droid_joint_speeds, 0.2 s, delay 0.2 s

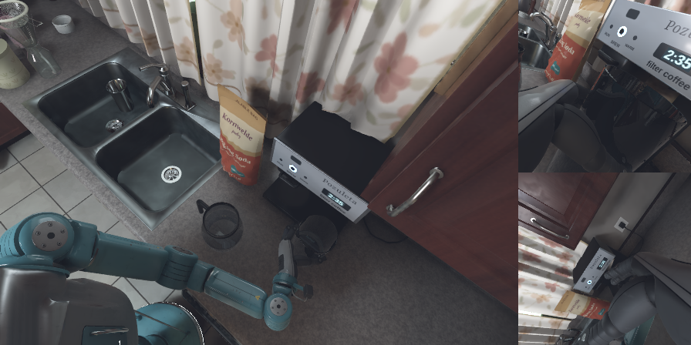R joints 73 35 -32 106 -79 64 -82, 444 -38 1412, -33 94 0, 85 30 -43, 96, tips 15 -12 123, 21 106 124, 4 106 125. L joints 43 0 -31 65 -58 -96 161, 623 275 1066, 85 43 -30, 45 -89 0, 96, tips 14 13 121, 21 -98 125, 4 -98 125. Torso joints 409. Camera 401 65 1842, 10 49 -86, 99 -9 7

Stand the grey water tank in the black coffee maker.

[0.00, 0.00, 0.00, 0.00, 0.00, 0.00, 0.00, 0.00, 0.000, 0.000, 0.000, 0.000, 0.000, 0.000, 0.000, 0.000, 0.000, 0.10, 0.28, 0.13, -0.18, 0.27, 0.67, -0.06, 0.15, 0.000, 0.000, 0.000, 0.000, 0.000, 0.000, 0.000, 0.000, 0.000, 0.000]
